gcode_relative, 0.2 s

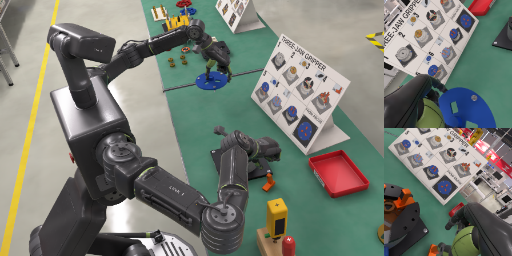R 475 -232 103, 17 5 -98, 97 18 17, 16, tips 15 25 124, 15 68 125, 6 44 66, -10 42 59, -22 41 53. L 562 229 152, -13 10 -99, -80 57 17, 48, tips 15 -4 125, 15 -90 126, 6 -45 63, -10 -43 56, -22 -42 51. Base. Camera -41 -980 1003, 27 73 -63, 89 -44 -12

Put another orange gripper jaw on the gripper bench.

T1 G91 G1 X1.5 Y35.9 Z16.8 A-0.4 B3.0 C-7.5 S15.1
T1 M100 (thumb) 0.0 0.9 0.0
T1 M100 (middle) 0.0 -0.2 2.4
T1 M100 (ring) 0.1 0.2 1.8
T1 M100 (little) 0.2 -0.7 1.4
T2 G91 G1 X0.4 Y0.3 Z-0.3 A0.0 B0.0 C0.0 S33.5
